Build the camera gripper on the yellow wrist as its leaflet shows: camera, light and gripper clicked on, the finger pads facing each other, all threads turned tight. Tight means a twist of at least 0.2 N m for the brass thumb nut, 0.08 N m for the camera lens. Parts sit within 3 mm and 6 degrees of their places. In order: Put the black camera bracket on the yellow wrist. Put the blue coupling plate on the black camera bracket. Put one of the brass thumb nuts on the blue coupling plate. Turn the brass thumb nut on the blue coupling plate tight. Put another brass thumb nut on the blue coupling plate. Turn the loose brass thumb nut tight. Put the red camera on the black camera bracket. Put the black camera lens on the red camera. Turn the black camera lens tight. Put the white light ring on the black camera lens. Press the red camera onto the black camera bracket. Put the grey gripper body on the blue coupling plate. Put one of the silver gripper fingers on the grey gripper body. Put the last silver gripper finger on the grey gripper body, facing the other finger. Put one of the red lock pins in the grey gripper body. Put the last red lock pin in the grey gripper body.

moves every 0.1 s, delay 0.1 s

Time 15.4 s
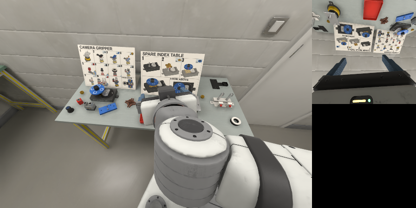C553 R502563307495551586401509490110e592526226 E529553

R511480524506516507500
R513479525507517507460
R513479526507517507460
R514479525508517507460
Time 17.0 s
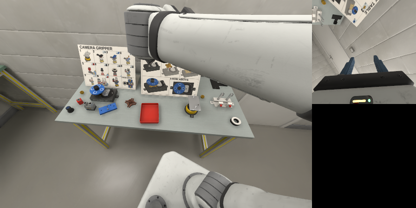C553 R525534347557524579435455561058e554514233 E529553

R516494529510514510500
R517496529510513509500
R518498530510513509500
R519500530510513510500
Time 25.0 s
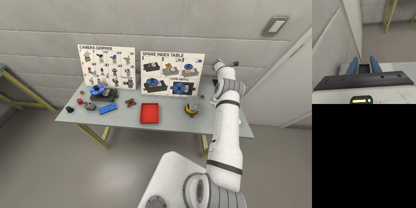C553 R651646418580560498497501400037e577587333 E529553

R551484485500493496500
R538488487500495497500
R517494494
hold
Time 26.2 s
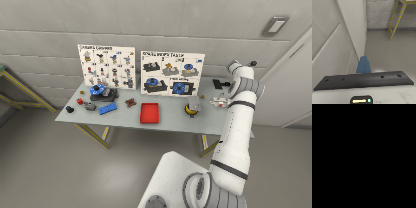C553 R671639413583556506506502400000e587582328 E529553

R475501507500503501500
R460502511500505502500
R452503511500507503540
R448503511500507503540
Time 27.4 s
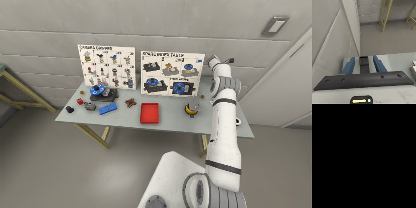C553 R638642419579561493491500400059e571586335 E529553

R504508501
R508516501
R510521501
R509518500
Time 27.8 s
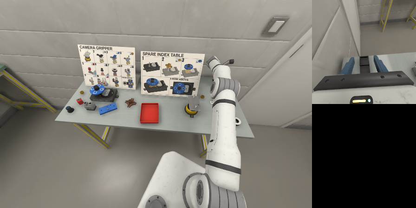C553 R640645419579561493491500400059e572589335 E529553

R507515499
R506513499
R506511499
R505510499
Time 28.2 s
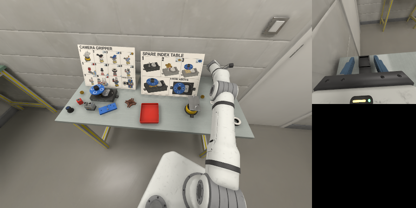C553 R643652419579561493491500400059e574594336 E529553

R503506500
hold
hold
R500500499500500501500
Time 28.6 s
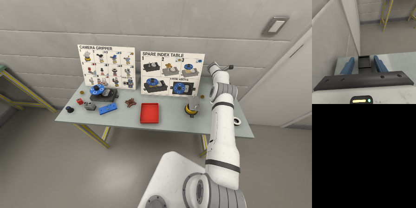C553 R645654419579561493491500400059e575596336 E529553

R500500500500500501460
R500500500500500500460
R499500500500500500460
R499500499500499500460
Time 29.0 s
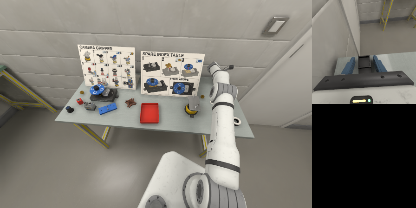C553 R645655419579562493491500400050e575596336 E529553

R500499499500500500460
R500499500500500500463
hold
hold
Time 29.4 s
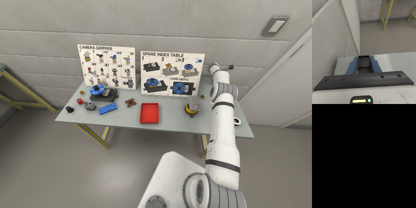C553 R644655419579562493492500400037e575596336 E529553

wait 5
R500498499
hold
hold
R500500500
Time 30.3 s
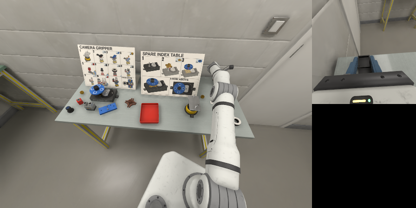C553 R644654419579562494492500400036e575595336 E529553

R500499500
R500494500
R500488500
R500484500
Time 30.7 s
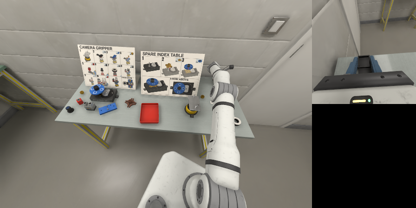C553 R645654419579561493492500400036e575595336 E529553

R499483500
R499485500
R500487500
R500492500
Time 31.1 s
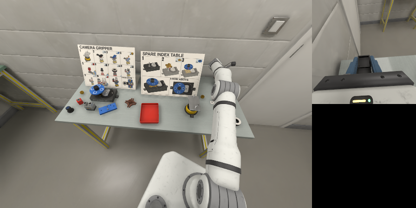C553 R644648419579562494492500400036e574592335 E529553

hold
hold
hold
hold
R511495498500499499500
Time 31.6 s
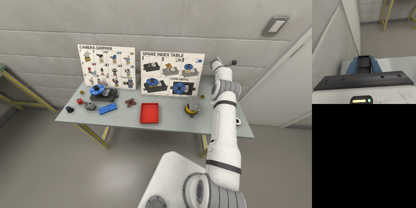C553 R644646419579562494492500400036e574591335 E529553

R523491495501498498500
R537487492501496498500
R546485489501494497500
R551483487501493496500
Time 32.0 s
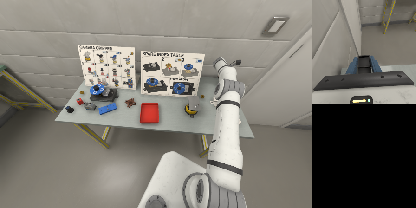C553 R653643418580560496495501400036e578589333 E529553

R552483484501493496500
R550483482500493496500
R550483480499493496500
R549483479499493496500
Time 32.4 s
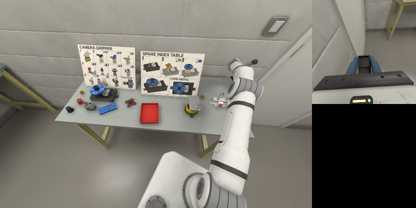C553 R675636412583555505505501400036e588582327 E529553

R548483477499492496500
R546483474499492496500
R545483471498492497500
R543483469498491497500
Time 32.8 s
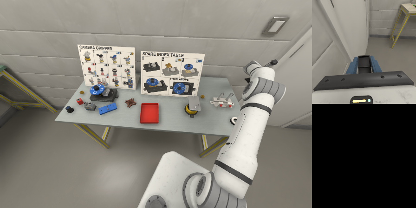C553 R693630404585551512514499401036e597576319 E529553

R542484467498491497500
R540484464497491497500
R538485463497491497500
R535486460497490497500
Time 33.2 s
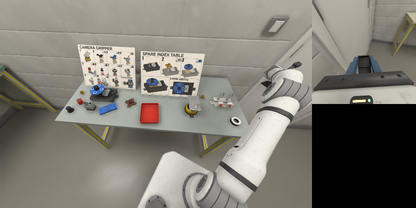C553 R713623389585547522528495404036e606569308 E529553

R532487457496490497500
R529487455496490497500
R526489453496490498500
R522490451495490499500
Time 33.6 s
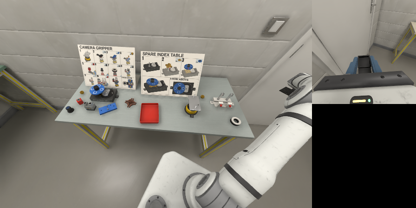C553 R727617372584544532541488410036e612562296 E529553

R518491449495489499500
R513492448495489499500
R509493446495489500500
R504495445495489501500
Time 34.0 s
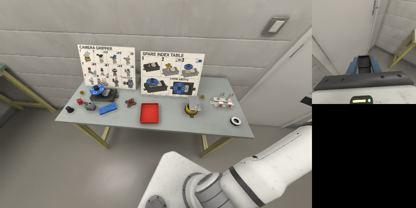C553 R736614352579545542554481418036e616554282 E529553

R499497444495489502500
R495498444496489502500
R491498445496489502500
R487499446496489502500
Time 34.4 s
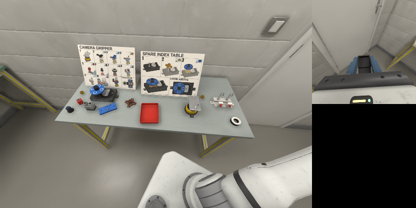C553 R737612329571549551567477429036e616547268 E529553

R483500447496489503500
R479500448497489504500
R476500449497489504500
R472500451498489504500
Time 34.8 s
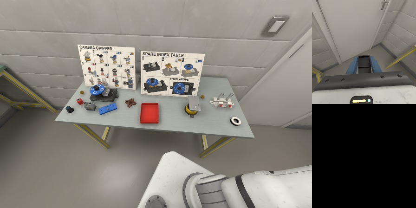C553 R730612307560554558578476442036e613541255 E529553

R470501452498490504500
R467500454498490505500
R464500456499490505500
R461499458500490506500
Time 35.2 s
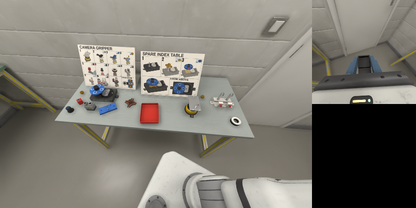C553 R718612286548559565587479455036e608535244 E529553

R460499459500491506500
R460498462500491506500
R462498467501492505500
R469498475501493504500
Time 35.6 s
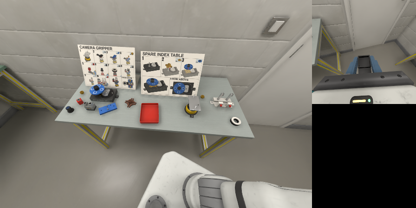C553 R702612269535562570593486467036e601531235 E529553

R478498484501495503500
R489499492500497502500
hold
R500500500
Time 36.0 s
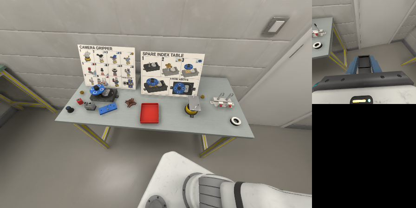C553 R692611261527562573596490474036e598529232 E529553

hold
hold
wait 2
R500501500
hold
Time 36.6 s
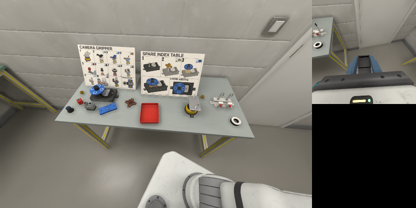C553 R692611261526563573596490474036e598529232 E529553

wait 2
R500499500
B500500503
B500500509
B500500518
B500500529
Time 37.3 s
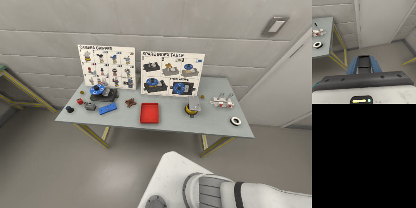C553 R692611261526563573596490474036e598529232 E529553

R500500501 B500500538
B500500547
R499500501 B499500555
B500500565
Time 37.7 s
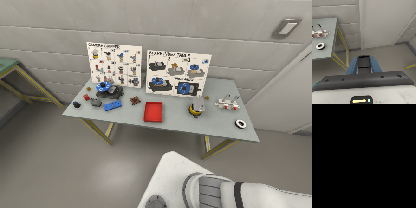C553 R692611261526563573596490474036e598529232 E529553

R500500501 B500500575
R500500501 B500500583
R500500501 B500500589
B500501598
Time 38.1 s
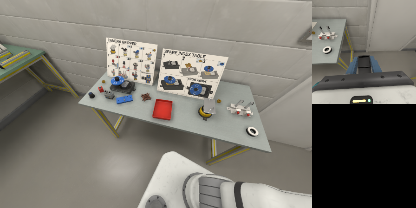C553 R692612262526563573596490474036e598529232 E529553

B499501605
R500499500 B499500612
B501502616
B500501621
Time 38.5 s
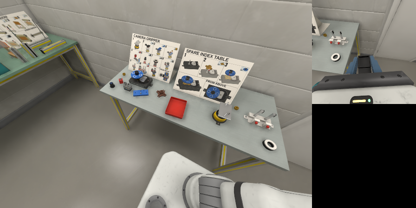C553 R692612262526563573596490474036e597529234 E529553

B498500624
R500500497 B500504619
B500504621
B497501622
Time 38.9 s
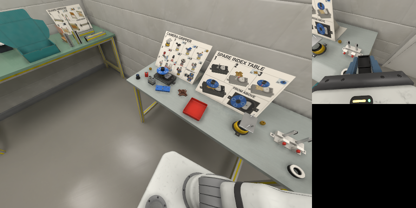C553 R692612262526562574596491474036e597529235 E529553

B500506618
B500506620
B498503623
B500508619
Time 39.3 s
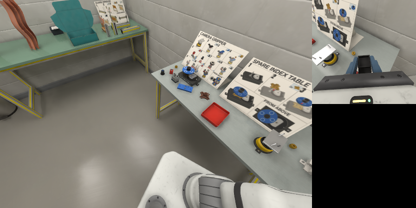C553 R692611262527563573596490474036e598528232 E529553

B500507616
B498504617
R501501495 B503510606
B502507597
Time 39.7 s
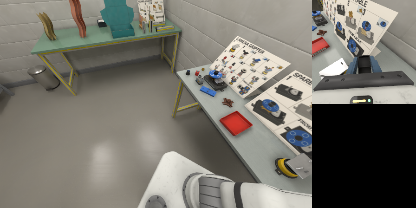C553 R692612263526562574596491474036e597529234 E529553

B500505591
R501500495 B502509581
B499508577
R501500496 B497507576
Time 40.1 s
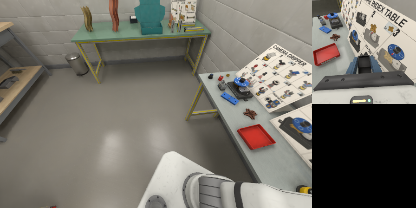C553 R692611262526563573596490474036e598529231 E529553

B499511566
B498510561
B497509555
B498511546
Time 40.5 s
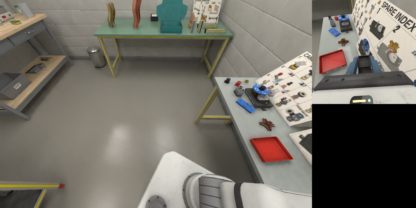C553 R692611262527563573596490474036e598529232 E529553

R499499502 B497511538
B497510530
R500500497
B492511514
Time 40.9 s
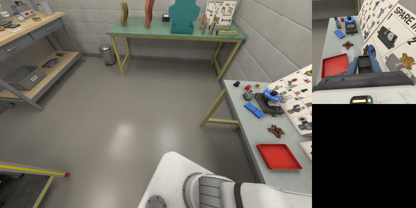C553 R692611262526563573596490474036e598529232 E529553

R501500498 B482511509
B471510509
B460509513
B452508516
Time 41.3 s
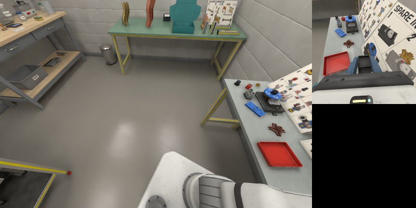C553 R692611261526563573596490474036e598529231 E529553

B448507517
B447506518
B448506518
B453505518
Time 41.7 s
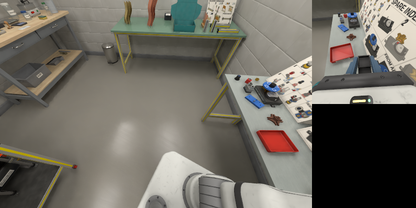C553 R692611261526563573596490474036e598529232 E529553

B462505518
B472505518
B484505518
R500500501
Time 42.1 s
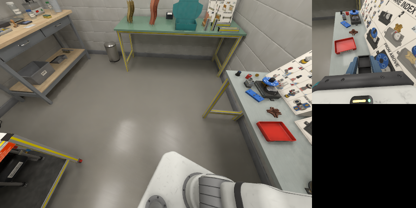C553 R692611261527563573596490474036e598529232 E529553

hold
hold
hold
hold
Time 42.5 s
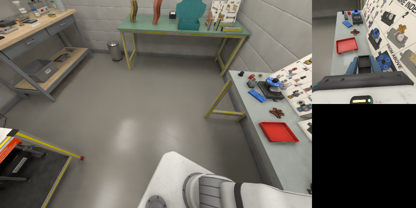C553 R692612261526563573596490474036e598529232 E529553

hold
hold
hold
hold
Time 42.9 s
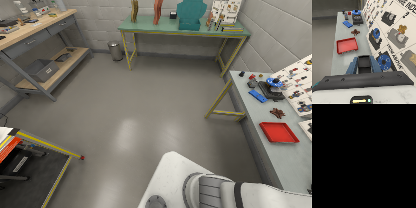C553 R692611261526563573596490474036e598529232 E529553

B500500500 E496500
E481500
E455500
E423499
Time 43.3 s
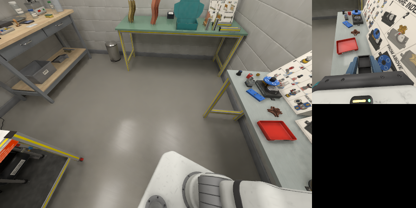C553 R692611265525563574596490476036e598529233 E528553

E392499
E365499
E346499
E335498
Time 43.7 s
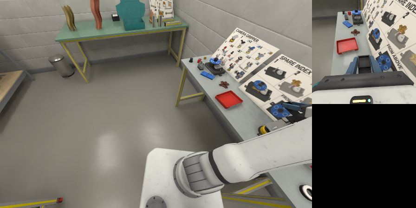C553 R664611336495563578599490514036e589529272 E506553

E333498
E339498
E354499
E377499
